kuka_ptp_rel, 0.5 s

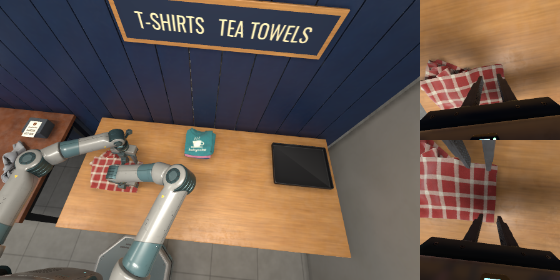R joints 101 24 -116 116 -94 64 -86, 525 -67 863, 6 5 -100, -4 -100 -5, 41. L joints 86 7 -94 69 -89 87 61, 665 -24 868, -8 2 -100, -3 -100 -1, 40. Torso joints 681. Base. Camera 278 -496 1970, 47 2 -88, 10 -99 4

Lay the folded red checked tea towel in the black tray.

R: PTP_REL {A1 -1.48, A2 -0.88, A3 -0.73, A4 -1.39, A5 -1.64, A6 -0.44, A7 -2.74}
L: PTP_REL {A1 -1.57, A2 -3.25, A3 -0.89, A4 -2.20, A5 -0.89, A6 -0.79, A7 4.23}
